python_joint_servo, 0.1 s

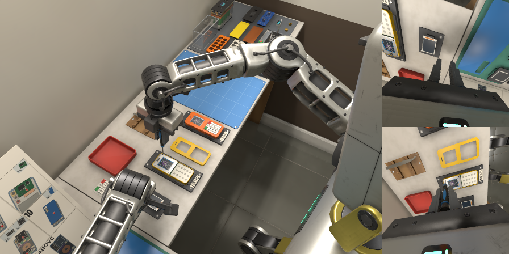R joints 108 6 -107 66 -68 84 139, 509 -3 111, 0 0 -100, -99 -13 0, 16. L joints 114 49 -117 118 91 -67 80, 426 178 61, 20 -7 -98, -22 97 -11, 20. Torso joints 303. Base. Camera 160 307 759, 38 -48 -79, -76 -65 3
right.servo_j([1.884, 0.100, -1.868, 1.160, -1.182, 1.464, 2.429])
right.gripper.move(0.016)
left.servo_j([1.992, 0.851, -2.045, 2.056, 1.589, -1.173, 1.400])
left.gripper.move(0.020)
torso.move(0.303)
base.move(0.000, 0.000, 0.000)

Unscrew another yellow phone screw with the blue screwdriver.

right.servo_j([1.904, 0.092, -1.903, 1.159, -1.148, 1.446, 2.822])
right.gripper.move(0.000)
